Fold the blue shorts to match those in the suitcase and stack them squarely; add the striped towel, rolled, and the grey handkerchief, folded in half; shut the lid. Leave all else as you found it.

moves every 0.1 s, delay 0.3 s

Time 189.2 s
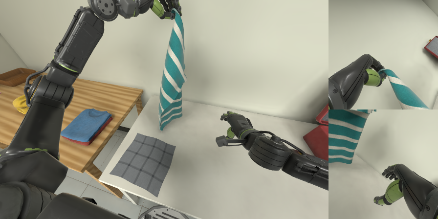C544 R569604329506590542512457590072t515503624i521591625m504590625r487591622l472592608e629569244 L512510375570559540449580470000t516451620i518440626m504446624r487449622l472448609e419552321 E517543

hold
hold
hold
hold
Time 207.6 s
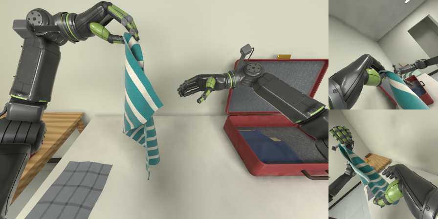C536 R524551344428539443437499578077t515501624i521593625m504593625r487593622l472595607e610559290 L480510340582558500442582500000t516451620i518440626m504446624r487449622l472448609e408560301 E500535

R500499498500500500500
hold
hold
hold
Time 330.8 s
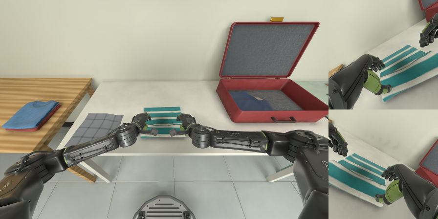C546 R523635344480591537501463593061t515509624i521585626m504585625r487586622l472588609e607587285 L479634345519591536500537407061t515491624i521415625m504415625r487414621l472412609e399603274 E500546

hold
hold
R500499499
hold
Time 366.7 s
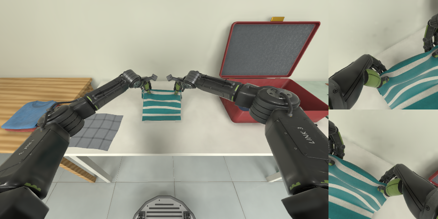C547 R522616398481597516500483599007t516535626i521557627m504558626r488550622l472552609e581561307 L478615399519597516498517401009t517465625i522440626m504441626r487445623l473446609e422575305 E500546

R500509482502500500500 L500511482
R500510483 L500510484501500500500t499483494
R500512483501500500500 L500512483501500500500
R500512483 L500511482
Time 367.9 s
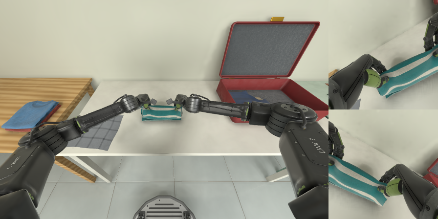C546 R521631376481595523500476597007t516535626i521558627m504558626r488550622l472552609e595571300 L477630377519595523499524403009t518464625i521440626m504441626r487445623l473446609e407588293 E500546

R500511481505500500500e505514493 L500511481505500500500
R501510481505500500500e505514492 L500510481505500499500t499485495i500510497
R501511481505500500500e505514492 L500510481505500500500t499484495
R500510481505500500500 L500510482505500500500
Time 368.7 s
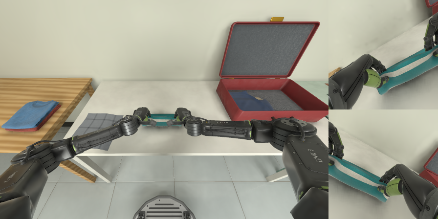C546 R521640362481592534500465594007t516535626i521558627m504558626r488550622l472552609e599580295 L477640363519592535499536407009t518464625i521439626m504441626r487445623l473446609e402597283 E500546

R501508484504500500500 L500507484504500500500t499487496m500506498
R500503491 L499504491t499486496
L500501497i500510497
Lt499487496i500509497
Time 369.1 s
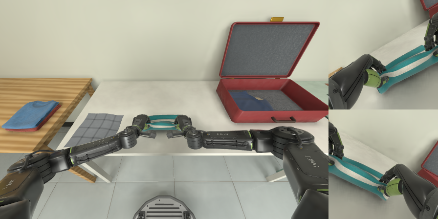C546 R521645354481589542500458591007t516535626i521558627m504558626r488550622l472552609e601587290 L477645354519589542498543410009t518464625i521439626m504441626r487445623l473446609e400602276 E500546

Lt498488496l500501500
Lt498490497i500508498m500505498
R500499498 Lt498491498i500507498
R501502494 L500501494500499500500t498492498
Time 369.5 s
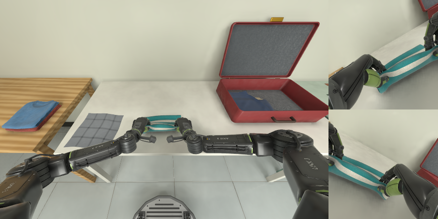C546 R521646353481588543500456590007t516535626i521558627m504558626r488550622l472552609e601588290 L477646353519588543498544410009t518464625i521439626m504441627r487445623l473446609e400603276 E500546

R501507489 L500505488r500504499
R500507488500501500500t499505499r500501499l500501500 L500505487t498492497i499506498m501504498r500502499l500499500
R500503489t499504499i500497499m500498500r500503499l500504500 L500503489500499499500t498496498i499504498m501503498r500499499l500496500
R500500492t499499499i500502499m500502500r500508500l500509500 L500501492t498501499i500501499m500499499r500494499l500494500
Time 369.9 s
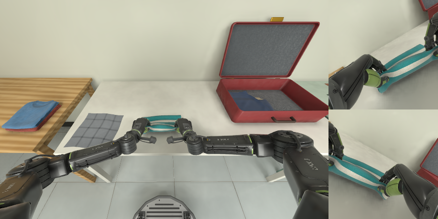C546 R522647350481588543500456590007t516535626i521558627m504558626r488550622l472552609e601589289 L477647351519588543499544410010t518465625i522439626m503441627r487446623l473447609e400604274 E500546

R500499495t499503498i500499499m500498499r500505500l500505500e500498501 L500499494500500500500t498500499m500500499l500494500
R500499496t499496498i500506499m501505499r500509500l500506500 L500499496t497503499i500497499m500496498r501492499l500493500
R500498496t499500498i500502499m501501499r500503500l500503500 L500499496t497500499i500499499m500498498r501496500
R500498496t499493498i500509499m501508499r500508500l500507500 L500498496t497504499i500494500m500494499r500495500l500493500
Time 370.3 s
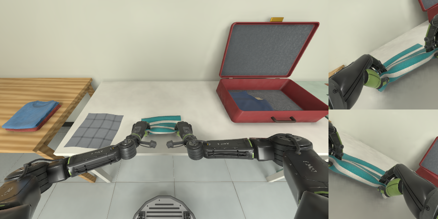C546 R521648347481588543501456590010t516534625i521559626m503559626r487557622l472559609e601590289 L477647348519588543500544410014t517468625i521439626m504439626r487441622l473441609e399605272 E500546

R500497496t499495499i500504500m500505500r500503500 L500497496
Rt500492500i500506500m500508500r500507500l500508500 L500497497499500500500t498506499i499493500m500494500r500495500l500494500
R500498497t500495501i500504500m500504500r500506500l500507500 L500498497t499505500i500497500m500497501l500496500
R500498498i500504500 L500498498t500504500i500498500m500498501r500496500l500496500
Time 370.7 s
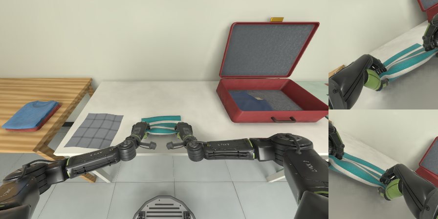C546 R521648346481588543501456590020t515530623i521565625m504565625r487564622l472564609e601590288 L477647346519588543500544410023t515472624i521434625m504434625r488435622l473434609e399605272 E500546

R500497498499500500500t500497501i500504501m500503501r500504500l500504500 L500498498t501503500i500497500m500497500r500496500l500495500
R500494499498500500500t500497500r500503500l500504500 L500494499499500500500r500496500
R500490500498500500500i500502500 L500490500498500500500t501502501m500497500r500497500l500497500
R500487500497500500500t500497500i500503500m500503500r500504500l500504500 L500486500497500500500t501503500i500497500m500497500r500497500l500497500e497491509
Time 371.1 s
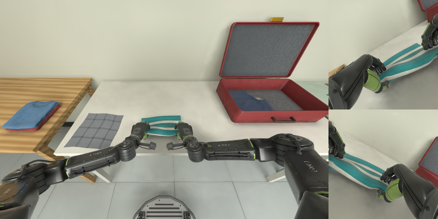C546 R521647345481589542501457590033t514523624i521571625m504571625r487571622l472573609e602590288 L477647346519589542500543410034t514478624i521429625m504429625r488429622l473427609e398604272 E500546

R500485500497500500500t501499500i500502499m500502499r500502500l500502500 L500484500497500500500l500497500
R500482500497500499500t501496501i500504500m500504500r500504500l500503500e503487505 L500483500497500500500t500503500i500497500m500497500r500497500l500496500
R500482500497500500500t500497500e502486505 L500482500497500500500i500498500
R500487500 L500487500r500498500
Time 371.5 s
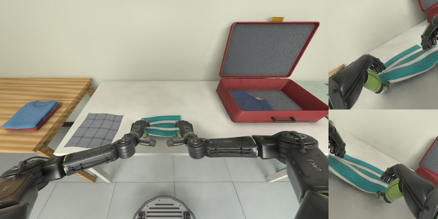C546 R521642345481590539501461592039t515520624i521574625m504574625r487575622l472577610e603586289 L477641346519590539500539408040t515481624i521425625m504425625r488425622l473423609e397601274 E500546

L500494500
R500498499
hold
hold
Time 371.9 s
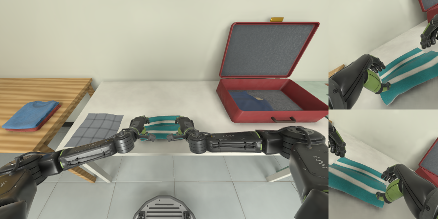C546 R522638346481591536501463593045t515517624i521577626m504577626r487577622l472579610e604583290 L477637346519591536500537407044t515483624i521424625m504424625r488423622l472421609e397599276 E500546

R498494511496499500500 L499494509496501500500
R497489523493499500500 L498489519492501501500l500501500
R497489529491500499500 L498489525491500501500
R497492530490500499500t500501500i500499500m500499500r500499500e489481515 L499492525491500500500t500499500r500501500
R497493530490500500500e487482515 L498494526490500500500
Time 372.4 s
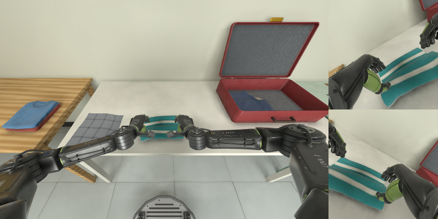C546 R521635351481593531500468595045t515517624i521577626m504577626r487577622l472579610e603580293 L476635350519593531499531405045t515483624i521423625m504423625r488423622l472421609e397596280 E500546

R498495529491500500500e486483514 L498495526490501500500
R498498529491500500500e484487513 L499498527490501500500
R499501530490500500500t500499500i500501500m500501500 L500500528491500500500t500501500r500499500
R500505529490500500500r500501500 L500505528491500501500
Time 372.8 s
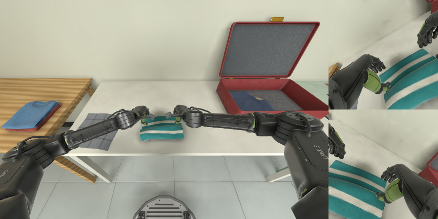C546 R520633363482597517500483599043t515518624i521576626m504576626r487577622l472579610e597572299 L476633361519597516499517401044t515483624i521423625m504423625r488423622l472421609e401590287 E500546

R500509527491500500500 L500509528491500501500
R500513525491500500500 L500513526491500500500
R501517522490500500500t500501500i500499500m500499500r500499500 L500516522491499500500t500499500i500501500r500501500
R501521516492500500500 L500521516492499500500
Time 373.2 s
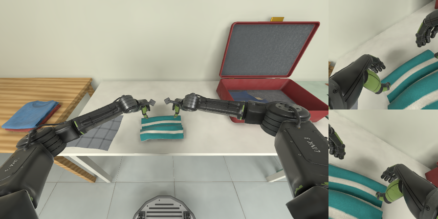C546 R520635374482598503500497600045t515517624i521577626m504577626r487577622l472579610e591570303 L476635371519598503498503400044t515483624i521423625m504423625r488423622l472421609e407587293 E500546

R500522510494501501500 L501521510494500500500e521500509
R501514503 L500514504497500500500
R501504500500500500500
hold
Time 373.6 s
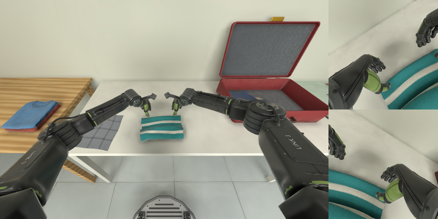C546 R520644382481598490500510599043t515518624i521576626m504576626r487577622l472579610e580572306 L476644380519598490499490401044t515483624i521424625m504423625r488423622l472421609e418587299 E500546

hold
R500502499l501499500 L500502496499500501500t500499500i500501500l500501500
R500505499499500499500i500499500m500499500r500499500 L500506494r500501500
R501506498498501499500t500501500 L500507493499500500500t500495500i500503500m500501500
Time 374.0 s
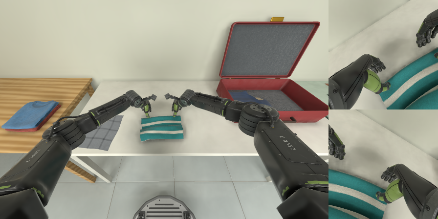C546 R520647383481597488500512599043t515518624i521576626m504576626r487576622l472579610e577575307 L476646380519597488499488401043t515482624i521424625m504423625r488423622l472421609e420587301 E500546

R501506498r500498500l500498500 L499507494499499500500t500498500i500501500m500503500r500502500l500502500
R500507498499500500500t500506499i500497499m500498499 L499507496498499500500t500494499i500503500m500502500
R500507498498500500500t500504500i500496500m500496500r500497500l500497500 L500507497498500500500t500499500m500504500r500503500l500503500
R500505497498500500500t501509499i500495499m500497499l500497500 L501505497498500500500t500493499i500504500m500502500r500503500
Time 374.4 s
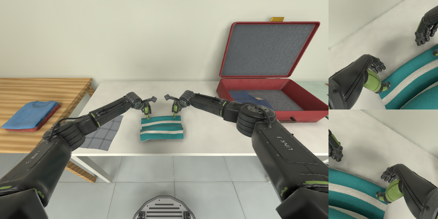C546 R520650383482597487501514599042t515518624i521575626m504575626r487575622l473578610e575576307 L476649378519597486499486401038t515479624i521427625m504425625r488425622l472423609e420588300 E500546

R501503497498500500500t500502500i500497500m500496500r500495500l500497500 L501504497498500500500t500498500i500503500m500504500r500505500l500504500
R500501497497500500500t500503500i500498500m500498500r500494500l500494500 L500502497497500500500t500495499i500504499m500502499l500504500
R500500496497500500500t501512497i499493499m500496499r500495500l500494500 L500500496497500500500t501486497i500509498m500505499r500506500l500506500
R500500495497500500500t502524493i499487497m500493498r500496500l500495500 L500498496497500500500t500500501i500501500m501500500r500505500l500505500
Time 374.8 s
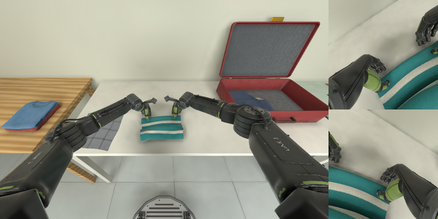C546 R520652382482597484501517599030t516526624i521570625m504571625r487571622l473574610e574578306 L476652377519597483500483401030t515474624i521430625m504428625r488429622l472426609e421589300 E500546

R500500495497500500500t502525491i499486496m500492498r500497500l500497500 L500498496497500500500t501493499i500504500m500503500r500504500l500504500
R500499496498500500500t502519492i500488496m500492498r500496500l500496500 L500499497498500500500t499504502i500500501m500503501
R501499497498500500500t501509496i500492498m500495499r500496500l500496500 L500499497498500500500t500499501i500503501r500503500l500503500
R501499497496500500500t500502500i500495500m500498501r500496500l500496500 L500499497497500500500m500504500
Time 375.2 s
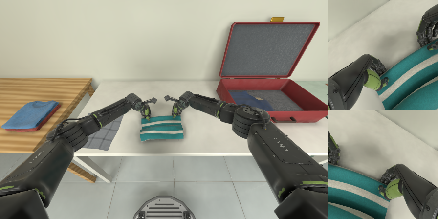C546 R520653381482596479501521598003t517543619i520560623m504564623r488565622l472567610e572578307 L476653376519596478500478402020t515468623i521435625m504431625r488435622l472433609e422589300 E500546

R500499496495500501500t499500501i500496500r500497500l500497500 L501498497496500500500t500497500i500505500m500505500r500505500l500505500
R500499497495500500500t500503500i500494499m500498500r500496500l500496500 L501498497495500500500m500505500
R501499497495500500500t500506498i500494498m500497499 L500498497495500500500t500496500i500505500m500505500r500505500l501505500
R500499496496500500500t500507498i500493498m500496499r500497500l500497500 L499499497495500500500m500505500r500503500
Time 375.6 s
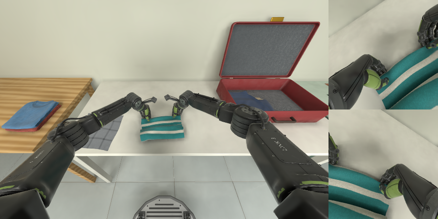C546 R520653379481595474501527596002t517543620i521559624m504561624r488560622l472562610e571578307 L475653375519595474500474404014t515467624i521439626m504437625r488439622l472436609e423588301 E500546

R500499496496500500500t500508498 L500499497496500500500t501489497i500507498m500503499r500505500l500505500
R500498497497500500500t500508497i500492498m500496499 L501498497497500501500t502475489i499514494m500507497r500505500l500505500
R500499497498500500500t500510496i499490497m500495499r500498500l500499500 L500498497498500501500t504467483i499519492m500509496r500505500l500504500
R500499497499500500500t500511496l500498500 L500498497499500500500
